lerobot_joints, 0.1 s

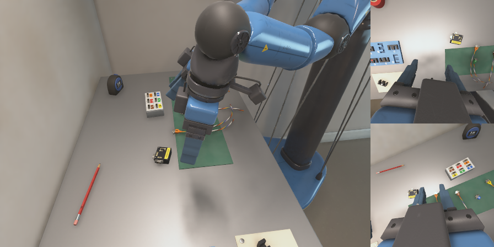R joints -47 48 45 -38 -80 73, 633 171 159, 59 -26 -77, -41 -91 0, 36. L joints 20 39 72 9 -103 -43, 654 388 167, 19 -9 -98, -43 -90 0, 72. Torso joints 750. Camera 751 702 491, -20 -74 -64, -96 29 -3
{"right_j1.pos": -46.5, "right_j2.pos": 48.0, "right_j3.pos": 45.3, "right_j4.pos": -38.0, "right_j5.pos": -80.4, "right_j6.pos": 73.0, "right_grip.pos": 39, "left_j1.pos": 19.9, "left_j2.pos": 38.9, "left_j3.pos": 72.5, "left_j4.pos": 8.6, "left_j5.pos": -102.8, "left_j6.pos": -42.7, "left_grip.pos": 77, "t1.pos": 749.7}

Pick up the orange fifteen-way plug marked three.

{"right_j1.pos": -46.5, "right_j2.pos": 47.9, "right_j3.pos": 46.8, "right_j4.pos": -37.9, "right_j5.pos": -81.3, "right_j6.pos": 72.2, "right_grip.pos": 39, "left_j1.pos": 19.9, "left_j2.pos": 39.2, "left_j3.pos": 73.1, "left_j4.pos": 8.6, "left_j5.pos": -103.7, "left_j6.pos": -42.6, "left_grip.pos": 77, "t1.pos": 725.2}
